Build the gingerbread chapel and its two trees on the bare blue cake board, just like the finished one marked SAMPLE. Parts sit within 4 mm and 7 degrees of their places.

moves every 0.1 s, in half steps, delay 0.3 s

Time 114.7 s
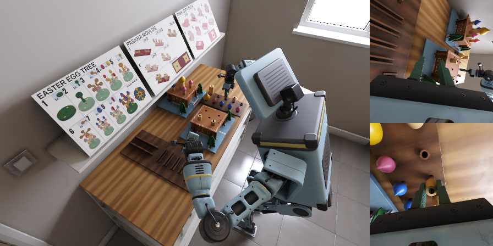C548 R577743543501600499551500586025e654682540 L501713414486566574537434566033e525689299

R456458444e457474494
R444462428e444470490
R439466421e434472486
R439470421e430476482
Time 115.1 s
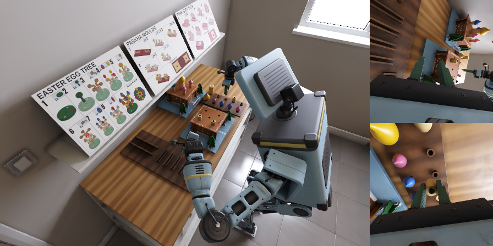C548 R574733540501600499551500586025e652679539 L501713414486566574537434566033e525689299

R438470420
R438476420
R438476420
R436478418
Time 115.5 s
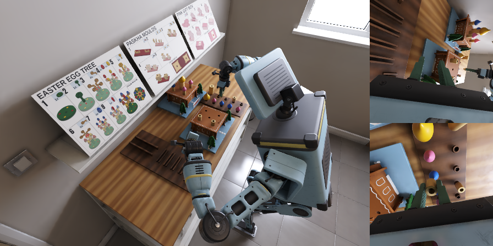C548 R561726523501600500551500586025e638673536 L501713414486566574537434566033e525689299

R438480420e429480460
R438484420e428480454
R439490424e432486452
R449502435
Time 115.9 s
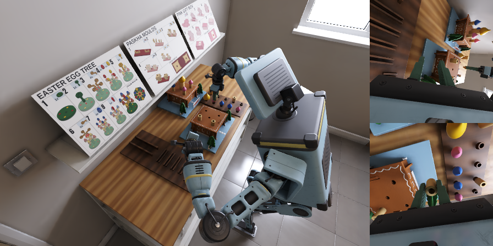C548 R548720505501600499551500586025e622669530 L501713414486566574537434566033e525689299

R467514456
R482516478
R493508493
hold
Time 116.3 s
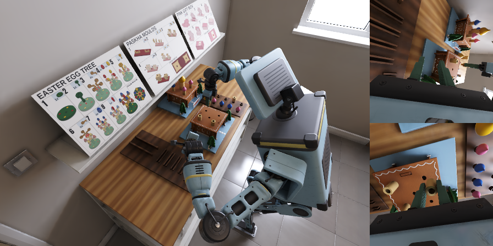C548 R536719489501600499551500586025e607666520 L501713413486566574537434566033e525688299

hold
hold
R500504500
R500510500
R500512500503500500500
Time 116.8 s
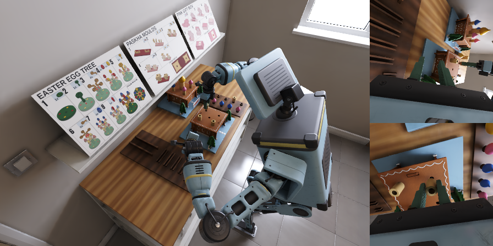C548 R533721486501600499551500586025e604667518 L501713414486566574537434566033e525689299

R500512500
R501512499
R501512499
R500510500
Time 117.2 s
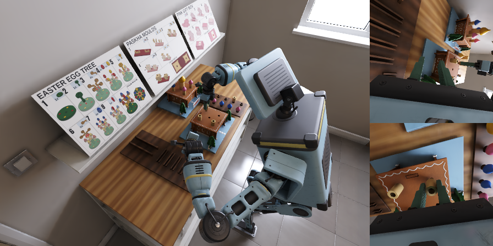C548 R533723486501600500551499586025e604668518 L501713414486566574537434566033e525689299

R500510500
R500512500
R500510500
R500506500
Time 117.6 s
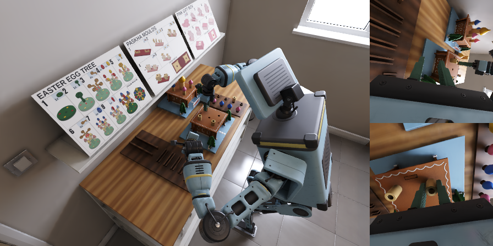C548 R533725486501600500551499586025e604669518 L501713414486566574537434566033e525689299

hold
hold
R500502500500500500512
hold
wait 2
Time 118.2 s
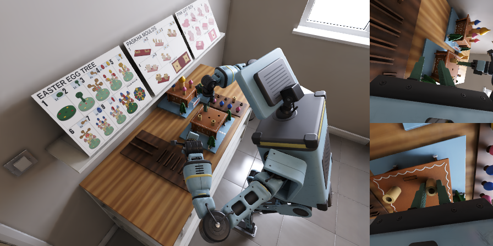C548 R533727486501600500551499586025e604670519 L501713414486566574537434566033e525689299

R501492501
R501470501
R504446504
R512430511
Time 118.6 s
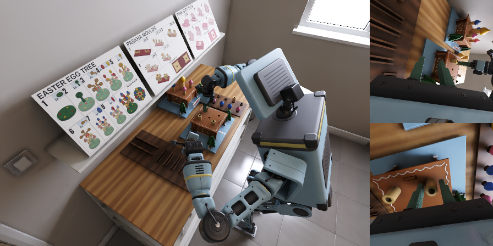C548 R533726486501600500551499586037e604670519 L501713414486566574537434566033e525689299

R525434520
R540466533
R553498545499500499500e556494537
R565520556
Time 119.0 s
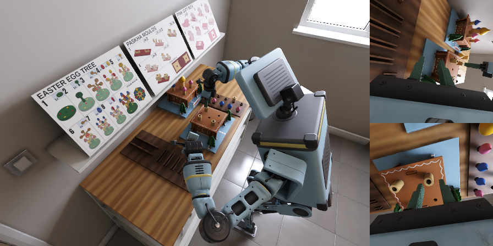C548 R535715488500600500551499586037e605666519 L501713413486566574537434566033e525689299

R572528560
R575532563
R577530564
R577530564
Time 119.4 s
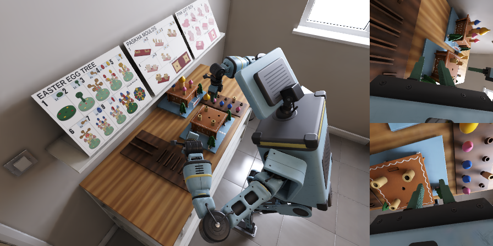C548 R547715498501600500551500586037e617664526 L501713414486566574537434566033e525688299

R575530563e586520527
R574530564
R575530563
R577530564
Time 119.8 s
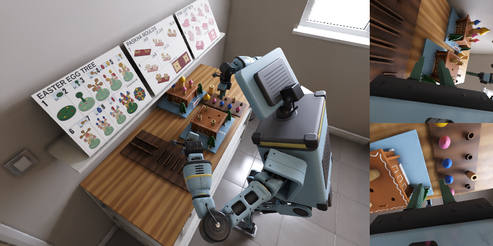C548 R564721512501600500551500586037e636670535 L501713414486566574537434566033e525688299

R573532563499498499500
R568538559
R556542548500500500500
R534542528
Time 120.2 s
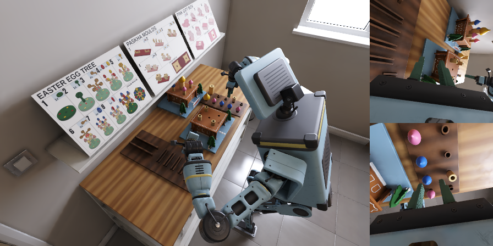C548 R580728526501600500551500586037e655676539 L501713414486566574537434566033e525689299

R515536511
R504520504
hold
R500500500
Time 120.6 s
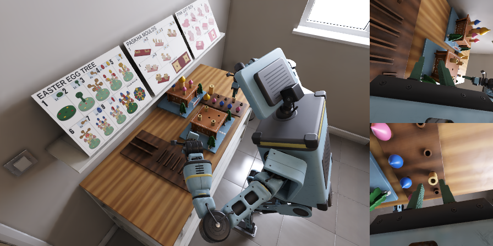C548 R590737535501600499550500586037e668682539 L501713414486566574537434566033e525689299

hold
R500506500
R500524503e499500501
R500538503499500501500e499502501
R499540501
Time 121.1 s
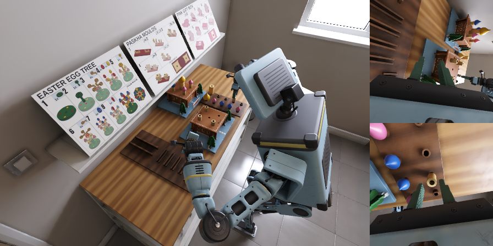C548 R591738535501600499550500586037e668683539 L501713414486566574537434566033e525689299

R499532501
R500516500
hold
hold
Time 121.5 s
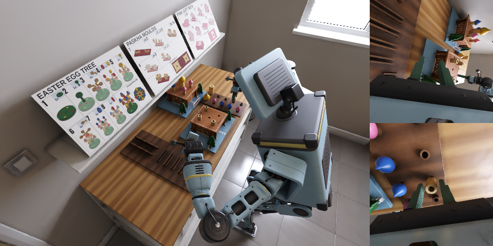C548 R591746535500600499550501587037e668683539 L501713414486566574537434566033e525689299

hold
R499500501500500500487
hold
R500500500
hold
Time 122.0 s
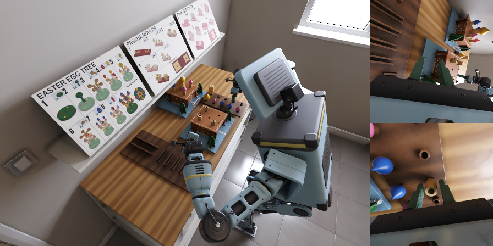C548 R591747535500600499550501587037e668684539 L501713414486566574537434566033e525688299

R500498500
R500494500
R500490500
R500484500
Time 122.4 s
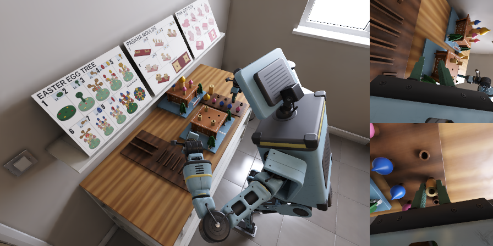C548 R591747536500600499550501587025e668684539 L501713414486566574537434566033e525688299

R500476500
R500466500
R498460496
R494454486
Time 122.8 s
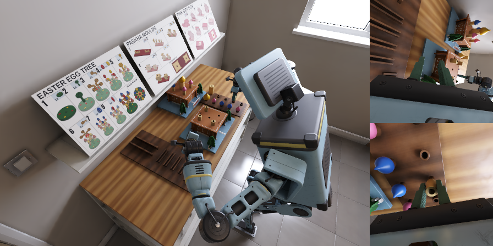C548 R591745536500600499550501587025e668684539 L501713414486566574537434566033e525689299

R483454471
R468458446
R454460426e441468500
R449464416
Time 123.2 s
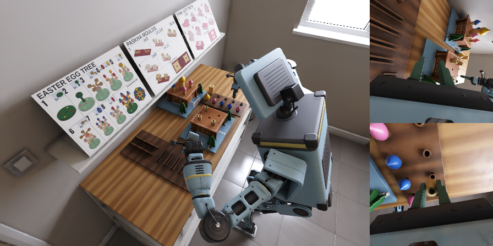C548 R590736534500600499550501586025e668682539 L501713414486566574537434566033e525688299

R448468415
R448474415
R446474414
R446476414500500497500e414466479
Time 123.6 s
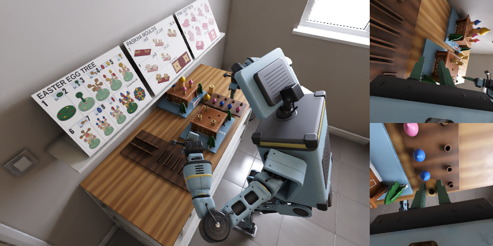C548 R581728520500600499550501586025e657676539 L501713414486566574537434566033e525689299

R448478415
R446480414500500500500
R446484414
R448490415e417480457
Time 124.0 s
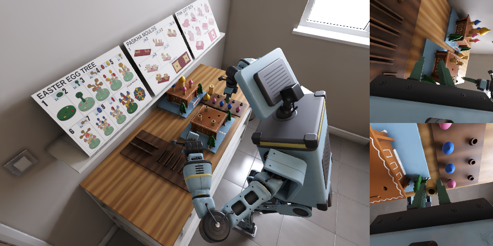C548 R570722501501600499550500586025e639670536 L501713414486566574537434566033e525688299

R452498425e430480458
R465510447e447494469
R481516470
R492512488
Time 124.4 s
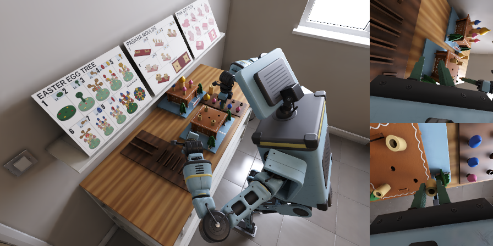C548 R558719482502600499550500586025e621665528 L501713414486566574537434566033e525689299

hold
hold
hold
R501504501501500501500
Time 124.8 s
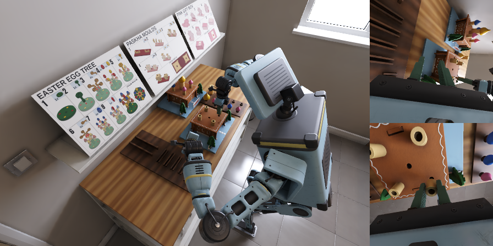C548 R553721474501600499550500586025e613665524 L501713414486566574537434566033e525688299

R501508501
R500510500
R499512501
R500512500501500501500
R500512500
